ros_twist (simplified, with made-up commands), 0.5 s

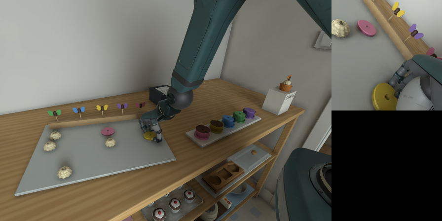R 520 -179 826, 0 0 -100, 92 -39 0, 32, tips 15 15 108, 16 79 109, 6 44 74. Base. Camera 268 265 1213, 36 -81 -47, -90 -44 7

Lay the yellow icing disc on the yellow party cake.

twist: {linear: {x: 0.000, y: 0.000, z: 0.000}, angular: {x: 0.00, y: 0.00, z: 0.00}}
gripper: {position: 0.023}
thumb: {thumb_x: 0.000, thumb_y: 0.014, thumb_z: -0.003}
index: {index_x: 0.002, index_y: -0.013, index_z: -0.004}
middle: {middle_x: 0.000, middle_y: 0.000, middle_z: -0.004}
cmd_vel: {linear: {x: 0.000, y: 0.000}, angular: {z: 0.000}}
